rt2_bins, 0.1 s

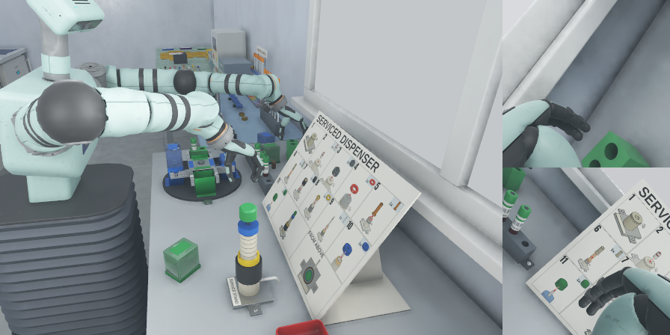R 505 -259 135, 0 1 -100, 100 4 0, 40, tips 13 13 104, 17 65 106, 4 66 105. L 741 93 83, -1 0 -100, -98 21 1, 65, tips 13 0 105, 18 -78 105, 3 -78 106. Base. Camera 384 -1005 544, 17 88 -45, 98 -19 -1

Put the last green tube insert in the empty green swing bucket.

0 128 128 128 128 128 128 129 128 128 128 128 128 128 128 128 128 128 128 125 128 128 128 117 128 127 128 128 129 128 128 130 128 128 128 128
